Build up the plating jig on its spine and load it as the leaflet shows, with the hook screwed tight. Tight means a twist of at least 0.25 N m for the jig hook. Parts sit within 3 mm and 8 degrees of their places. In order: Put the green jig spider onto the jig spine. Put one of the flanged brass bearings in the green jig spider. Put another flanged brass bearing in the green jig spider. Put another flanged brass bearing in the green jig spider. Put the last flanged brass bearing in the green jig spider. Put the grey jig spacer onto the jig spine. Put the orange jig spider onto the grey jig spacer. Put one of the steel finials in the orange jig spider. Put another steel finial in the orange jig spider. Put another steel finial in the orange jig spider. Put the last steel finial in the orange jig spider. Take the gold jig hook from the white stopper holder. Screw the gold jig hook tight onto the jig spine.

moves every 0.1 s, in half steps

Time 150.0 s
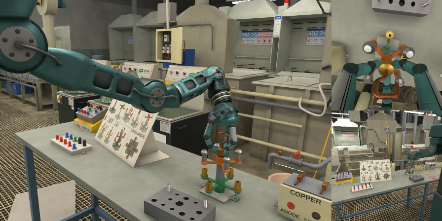C514 R548586460500600500452500587028t500476651i518511651m481511651e488537434

R500500498500408500500t500499500i501500500m499501500
R500502498500390500500i500500499
R500500498500386500500
R500500500500386500500
R500500500500386500500t500498501i502501501m498501501
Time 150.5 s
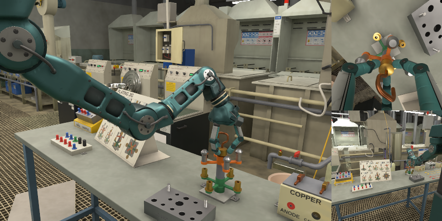C514 R548586459500600500401500513032t500475651i520512651m479512651e482554426

R500500498502430498500t500502501i502501501
R500500498502492498500t500499501i500500501m500500501
R500502500500550500500t500511496i485491493m516491493
R500502502500590502500t500522489i472484483m529484483
R500500502500610500500t500523488i471483481m529483481
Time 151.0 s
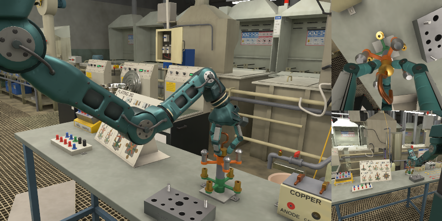C514 R548586459499600500401499516027t500478651i518510651m481511651e482554426

R500498502500616500500t500519491i475486485m526485484
R502498502500612500500t500517492i478487487m523487486
R502498502498606500500t500516493i479488488m522487487
R502496500498576500500t500509496i488493494m513493494
R502498500498522500500t500501500i498499500m501499500
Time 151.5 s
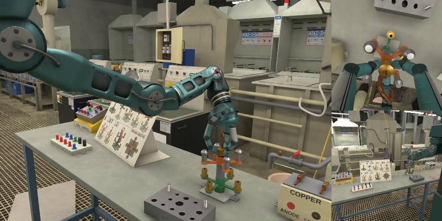C514 R548586459500600500452500588027t500478651i518510651m481511651e488537434

R502498500500466500500t500499500i501500500m499500500
R500498500500420500500t500499500m499501500
R500500500500394500500t500499499i500500499
R500500500500386500500
R500500498500386498500
